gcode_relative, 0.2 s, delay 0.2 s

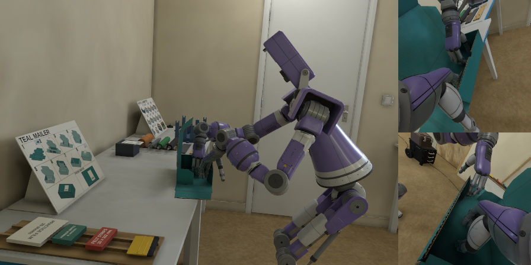R 549 -52 799, 1 -5 -100, -5 100 -5, 40, tips 15 19 124, 21 74 126, 4 75 125, -13 75 122. L 463 113 826, -12 10 -99, -75 64 15, 96, tips 15 12 123, 21 -105 124, 4 -106 125, -13 -107 121. Base. Camera 348 1611 1314, 13 -97 -19, -99 -14 6

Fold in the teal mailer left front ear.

T1 G91 G1 X0.0 Y0.0 Z0.0 A0.0 B0.0 C0.0 S45.0
T2 M100 (index) 0.8 2.5 0.5
